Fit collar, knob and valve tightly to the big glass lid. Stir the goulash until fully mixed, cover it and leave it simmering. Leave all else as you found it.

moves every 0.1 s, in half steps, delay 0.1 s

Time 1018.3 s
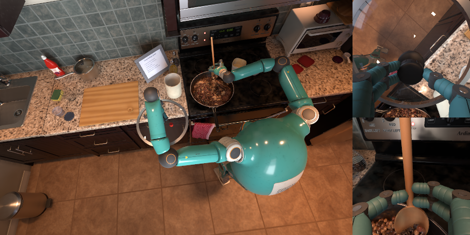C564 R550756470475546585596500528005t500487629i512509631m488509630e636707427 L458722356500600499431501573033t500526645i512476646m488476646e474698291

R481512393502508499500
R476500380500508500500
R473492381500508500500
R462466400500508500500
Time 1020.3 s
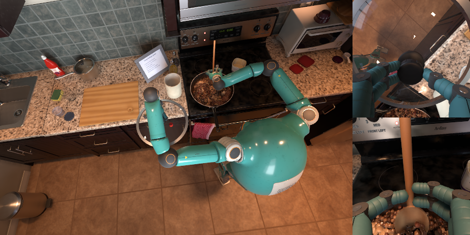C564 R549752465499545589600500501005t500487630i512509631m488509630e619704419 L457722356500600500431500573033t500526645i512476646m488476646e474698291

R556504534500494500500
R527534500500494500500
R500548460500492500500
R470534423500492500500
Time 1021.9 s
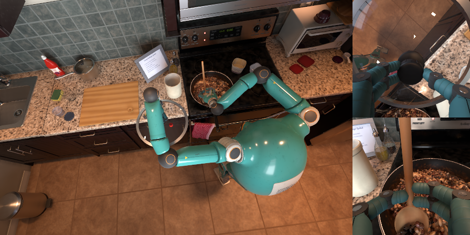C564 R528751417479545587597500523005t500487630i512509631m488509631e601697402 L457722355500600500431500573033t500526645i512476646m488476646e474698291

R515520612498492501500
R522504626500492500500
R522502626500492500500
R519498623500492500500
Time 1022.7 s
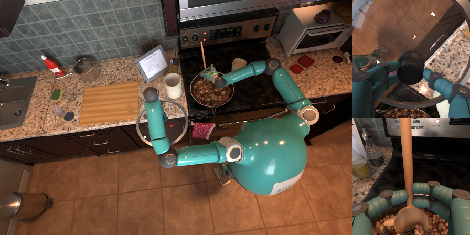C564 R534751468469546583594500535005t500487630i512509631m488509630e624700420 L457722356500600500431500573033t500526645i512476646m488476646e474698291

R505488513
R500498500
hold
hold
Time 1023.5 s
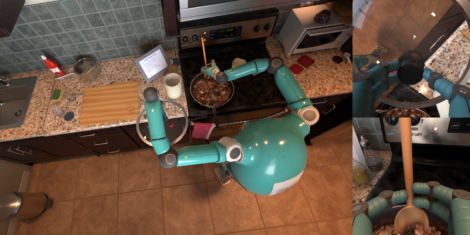C564 R534750471467545583593500537005t500487630i512509631m488509630e626700421 L457722356500600500431500573033t500526645i512476646m488476646e474698291

R525534518500492500500
R526548468500492500500
R524536420500492500500
R520514391500492500500
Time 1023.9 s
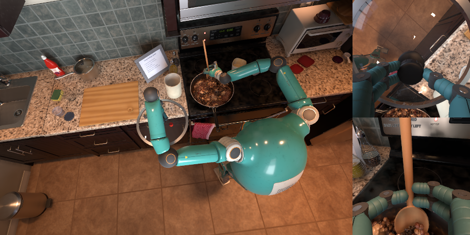C564 R539758467462545581591500542005t500487630i512509631m488509630e631703424 L457722356500600500431500573033t500526645i512476646m488476646e474698291

R518500378500492500500e500474491
R515492380500494500500e491470487
R502466395500494500500e484466481
R489442409499492498500e483456475
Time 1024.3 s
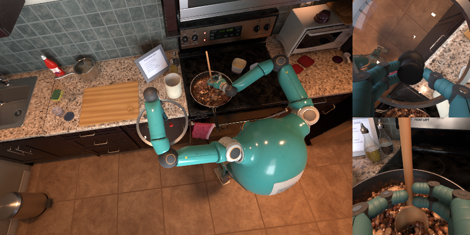C564 R542755441458545579588500547005t500487630i512509631m488509631e630697421 L457722356500600499431501573033t500526645i512476646m488476646e474698291

R495432403499492498500e484448470
R511442395500492500500e487450471
R528486402500494500500e484476481
R532526423500494500500e478502491
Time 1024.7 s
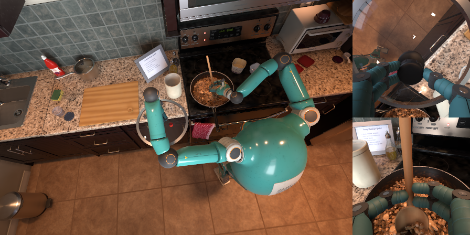C564 R542744422453545576585500552005t500487630i512509631m488509631e628688416 L457722356500600500431500573033t500526645i512476646m488476646e474697291

R507550465500492500500e479522502
R474554511500492500500e480534508
R452538559500492500500e496534513
R442520593499492498500e515530521
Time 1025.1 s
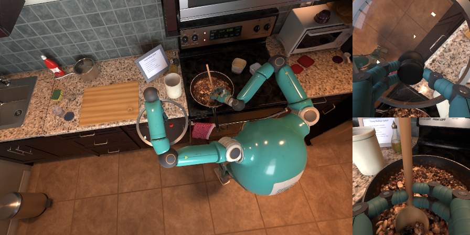C564 R539755420449545573582500557005t500487630i512509631m488509630e623694417 L457722356500600499431501573033t500526645i512476646m488476646e474698291

R440504610498492501500e518522518
R440502614498492501500e510526515
R436496612501492502500e497524508
R435494605500492500500
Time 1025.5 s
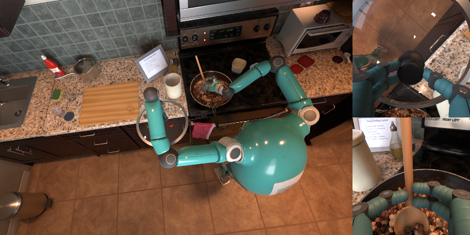C564 R527755441446546570579500561005t500487630i512509631m488509630e625697420 L458722356500600500431500573033t500526645i512476646m488476646e474697291

R446474595500490500500
R458460585501490502500
R465474572501492502500
R473502557501492502500
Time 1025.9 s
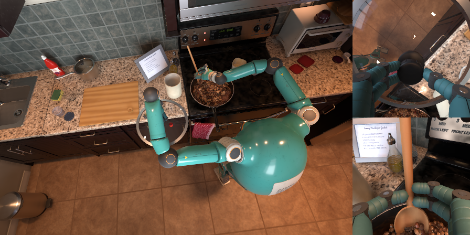C564 R516750461441546567575500566005t500487630i512509631m488509630e623701420 L457722356500600500431500573033t500526645i512476646m488476646e474697291

R505530527501492502500
R538546491501492502500e539514523
R568534454500492500500e563496526
R583512426500492500500e577482523
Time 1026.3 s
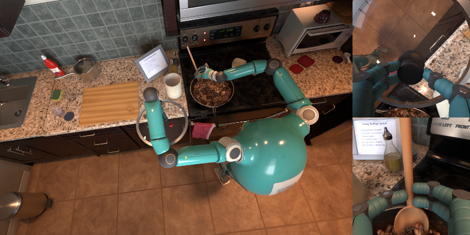C564 R519758464437545563571500570005t500487630i512509631m488509630e625705422 L457722356500600499431501573033t500526645i512476646m488476646e474697291

R588498414501492502500e581476517
R586494413500492500500e573476510
R565468417499492498500e555458497
R549442421499492498500
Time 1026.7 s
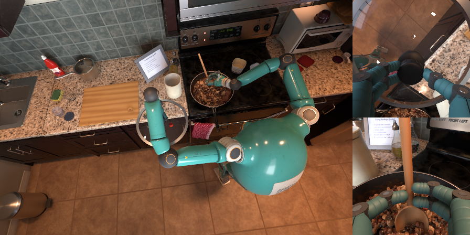C564 R539755443433545559566500575005t500487630i512509631m488509631e645698426 L458722356500600499431501573033t500526645i512476646m488476646e474697291

R555432420499492498500
R572444422499494498500e564450485
R583486439500494500500e565478491 Le498502501
R575526457500492500500e555510503
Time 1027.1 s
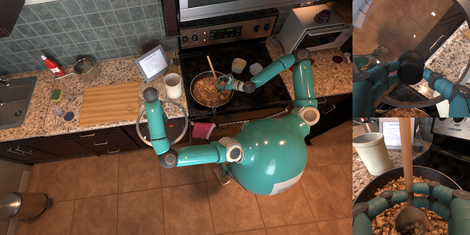C564 R553744427430545556562500578005t500487630i512509631m488509631e658689423 L458721356500600500431500573033t500526645i512476646m488476646e474697291

R528556476497492499500e513536516
R471550492500492500500e466538517
R423540517500492500500e435532513
R394520539500492500500e426522504 Lt500470487m500524490
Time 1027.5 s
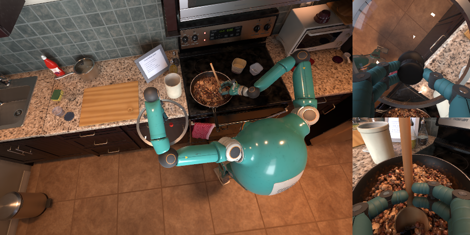C564 R553754424427545552558500582005t500487630i512509631m488509630e658695426 L458722356500600500431500573033t500526645i512476646m488476646e474698291

R382506550500492500500e422514497
R383502552500492500500e419516492
R383498547500492500500e417516487
R387492543501492502500e417510480
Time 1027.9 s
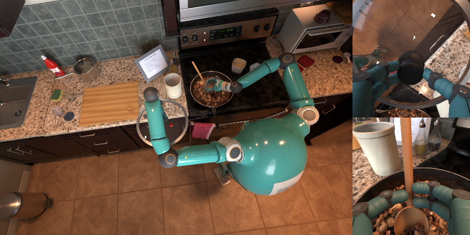C564 R527756435425546547553500585005t500487630i512509631m488509630e641699425 L457722356500600500431500573033t500526645i512476646m488476646e474698291

R401476540501492502500
R416460539501492502500
R428474535501492502500
R443502529500492500500
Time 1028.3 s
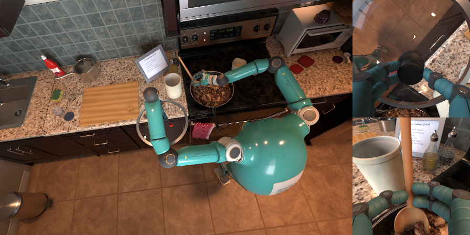C564 R504750444421545542547500588005t500487630i512509631m488509630e621699418 L457722356500600500431500573033t500526645i512476646m488476646e474698291

R488532524500492500500
R536546517501494502500
R583536504501494502500e582524546
R613512491501492502500e610502542
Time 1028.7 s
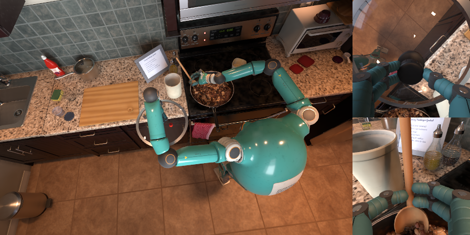C564 R506757447420545538543500590005t500487630i512509631m488509631e622704421 L457722356500600500431501573033t500526645i512476646m488476646e474698291

R623500486498492501500e623494533
R619494482497492499500e625498524
R602468475499492498500e610484508
R586442467500492500500e594456490
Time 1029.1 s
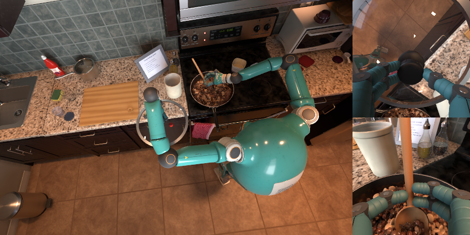C564 R534755444417545533537500593005t500487630i512509631m488509631e654703429 L457722356500600499431501573033t500526645i512476646m488476646e474698291

R590430469500490500500e597436475
R595442480499492498500e601442468
R565468491e563466474
R521488498
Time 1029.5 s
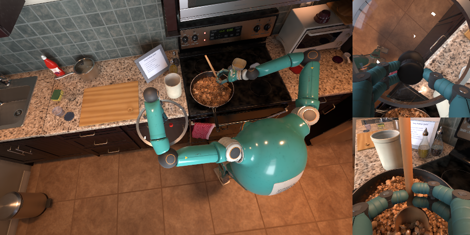C564 R551743439416545530533499594005t500487630i512509631m488509631e670694424 L457722356500600500431500573033t500526645i512476646m488476646e474697291

hold
R496498502500498500500
hold
hold
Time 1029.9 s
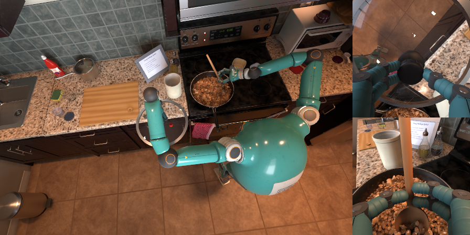C564 R552743439415545528532500595005t500487630i512509631m488509631e673692423 L457722356500600500431500573033t500526645i512476646m488476646e474697291

hold
hold
hold
hold
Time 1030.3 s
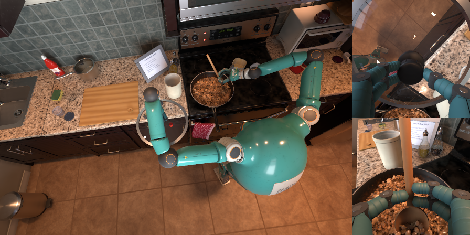C564 R552743439415545528532500595005t500487630i512509631m488509631e673692423 L457722356500600500431500573033t500526645i512476646m488476646e474697291

R540518508500498500500
R568538514500494500500
R542550499498494501500e543560509
R485552476500492500500e494576528
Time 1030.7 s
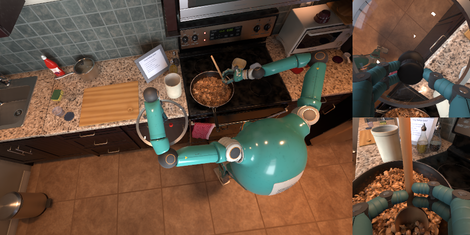C564 R560750440415545526529500596005t500487630i512509631m488509631e682699423 L458722356500600500431500573033t500526645i512476646m488476646e474697291

R429540467500492500500e437556535
R390514466501492502500e396524529
R376506465500492500500e376516521
R377502467500492500500e377510510
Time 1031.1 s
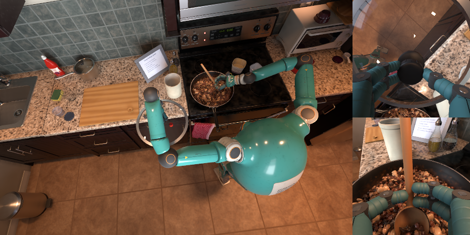C564 R540755433413546520523500597005t500487630i512509631m488509630e662707429 L457722356500600500431500573033t500526645i512476646m488476646e474698291

R381498465501494502500e380504499
R384490463501494502500e385496487
R397476470501492502500e398482476
R410460479501492502500e416462467
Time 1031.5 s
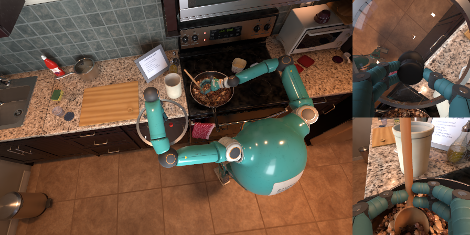C564 R517754426413546516518500598005t500487630i512509631m488509630e643706428 L457722356500600499431500573033t500526645i512476646m488476646e474698291

R424476483501492502500e427472468
R438504489500494500500
R474532511500494500500
R518546536500492500500
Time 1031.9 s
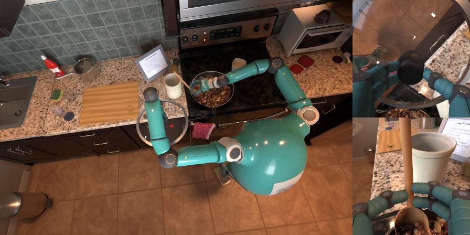C564 R501751422412545511512500599005t500487630i512509631m488509630e626701421 L457722356500600500431500573033t500526645i512476646m488476646e474698291

R564536555498492501500
R593514562499492503500
R605502563500492500500
R604494559500492500500
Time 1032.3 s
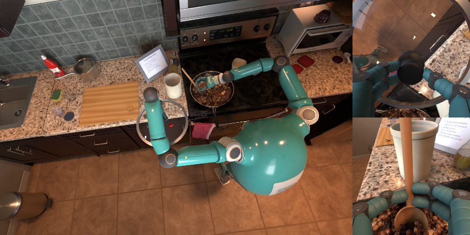C564 R516758434411545506506500600005t500487630i512509631m488509631e636704426 L457722356500600500431500573033t500526645i512476646m488476646e474698291

R594464542500492500500
R589440524499494498500
R600430518e574416464
R611444519500502500500e592442468
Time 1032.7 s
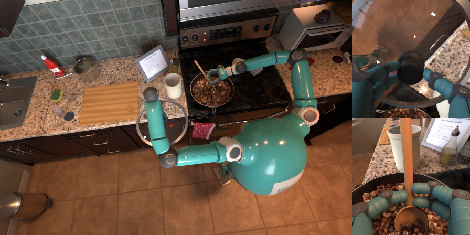C564 R537749443411545501501500600005t500487630i512509631m488509631e651690423 L457722356500600500431500573033t500526645i512476646m488476646e474698291

R610486517500506500500e595482483
R592526509500506500500
R545552491499506498500
R492554471499506498500
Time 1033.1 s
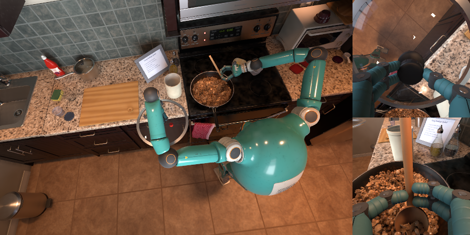C564 R558750445411545506506500600005t500487630i512509631m488509631e674688421 L458722356500600500431500573033t500526645i512476646m488476646e474698291

R440540454500508500500
R407518447502508499500
R392504443502508499500e417564531
R386498444501508502500e398552521
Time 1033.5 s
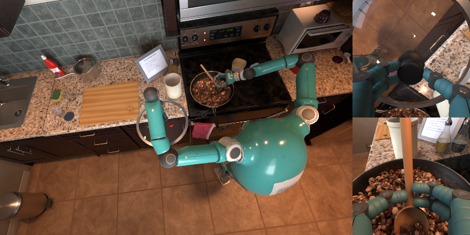C564 R544755436412546510511500599005t500487630i512509631m488509630e669702427 L458722356500600500431500573033t500526645i512476646m488476646e474698291

R384498445499508503500e390540509
R382492455501508502500
R382474489501508502500
R388462526501508502500
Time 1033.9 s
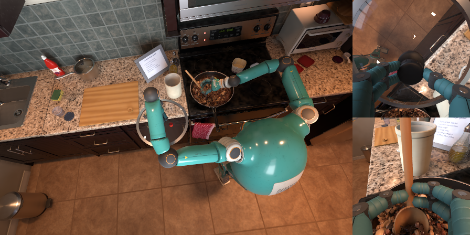C564 R514753426412546516518500598005t500487630i512509631m488509630e638708428 L457722356500600500431500573033t500526645i512476646m488476646e474698291

R404476549500508500500e404472462
R428502557500508500500e424490467
R479528551501508502500e470524495
R533544542501508502500e528548524
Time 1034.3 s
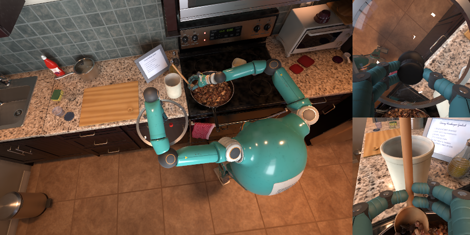C564 R499752435413546520523500597005t500487630i512509631m488509631e624705421 L457722356500600500431500573033t500526645i512476646m488476646e474698291

R583536534501508502500e577544541
R612512525501508502500e608524539
R624502522500508500500e619510531
R621490516500506500500e617496518
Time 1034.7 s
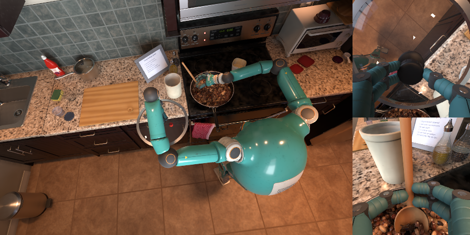C564 R521757443415545527530500595005t500487630i512509631m488509631e644713430 L457722356500600500431500573033t500526645i512476646m488476646e474697291

R610472500500506500500e606476504
R597440479500508500500
R599430456499508498500
R608446442499506498500
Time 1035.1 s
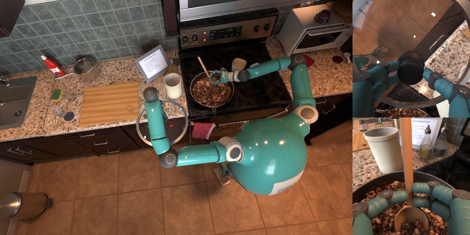C564 R544747439416545531535500594005t500487630i512509631m488509631e666706429 L457722356500600500431500573033t500526645i512476646m488476646e474697291

R600486442500506500500e588488479
R579528448500508500500e560514489
R529552465499508498500
R475554482499508498500
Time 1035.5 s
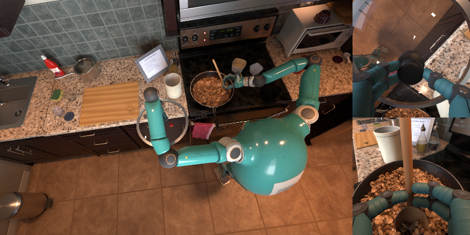C564 R560750429418545536541500591005t500487630i512509631m488509631e679708427 L458722356500600500431500573033t500526645i512476646m488476646e474697291

R422538502500506500500
R390518518500506500500e382524520
R378506525500508500500e374510509
R376502526500508500500e375508497
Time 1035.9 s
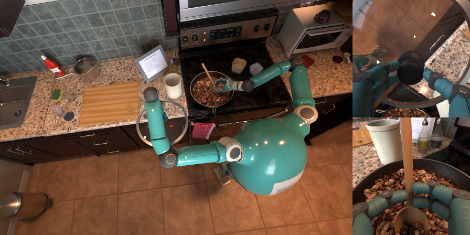C564 R539756432421546540545500589005t500487630i512509631m488509630e655713431 L457722356500600499431500573033t500526645i512476646m488476646e474698291

R375496528501508502500e378506486
R379494535501508502500e385506478
R400474563501508502500e410492474
R429458584500506500500
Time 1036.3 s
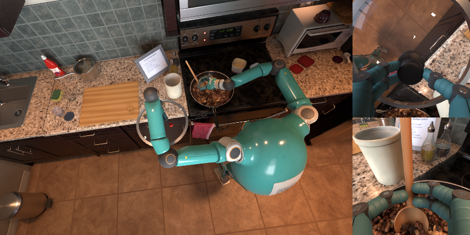C564 R515755438423546544550500587005t500487630i512509631m488509631e636714428 L457722356500600499431500573033t500526645i512476646m488476646e474698291

R464466561501504502500
R491488522501502502500
R502498504
hold
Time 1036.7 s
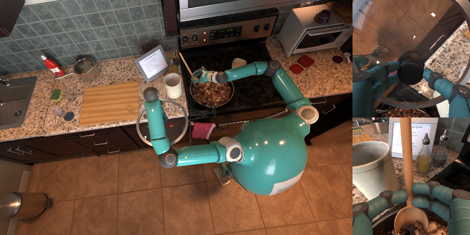C564 R508749448424545547552500585005t500487630i512509631m488509631e627711425 L457722356500600499431500573033t500526645i512476646m488476646e474697291

hold
hold
hold
hold
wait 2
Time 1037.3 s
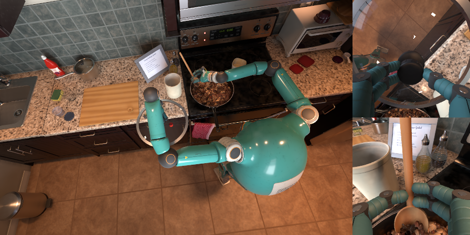C564 R508749449424545547552500585005t500487630i512509631m488509631e627711425 L457722356500600500431500573033t500526645i512476646m488476646e474697291

hold
hold
hold
hold
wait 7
